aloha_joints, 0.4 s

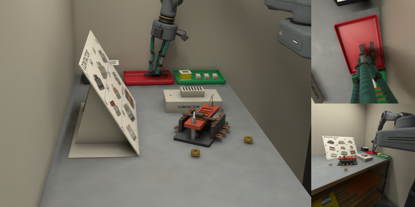R joints 62 -35 60 91 11 23 -80, 561 -324 896, 21 1 -98, 51 -85 10, 21. Torso joints 877. Base. Camera 722 1446 1427, -9 -93 -36, -100 9 1
[1.079, -0.603, 1.039, 1.584, 0.201, 0.405, -1.403, 0.17, 0.877, 0.000, 0.000, 0.000]

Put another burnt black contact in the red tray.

[1.088, -0.611, 1.100, 1.554, 0.240, 0.368, -1.426, 0.11, 0.877, 0.000, 0.000, 0.000]
